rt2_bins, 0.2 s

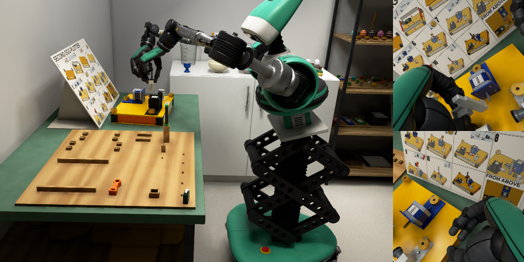R 635 -145 983, -40 58 -71, 92 26 -30, 13, tips 15 33 124, 24 61 125, 6 61 125, -10 40 66, -21 39 59. L 591 26 1000, -4 3 -100, -100 6 4, 13, tips 16 -32 124, 23 -60 125, 5 -59 125, -10 -43 56, -22 -42 51. Base. Camera 447 1470 1378, -3 -92 -38, -100 2 3

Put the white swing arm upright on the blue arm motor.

0 128 128 128 128 128 128 222 128 128 128 128 128 128 128 128 128 128 128 128 128 128 128 129 124 110 129 128 119 254 128 128 128 128 128 128 128 128 128 128 128 128 128 128 128 128 128 128
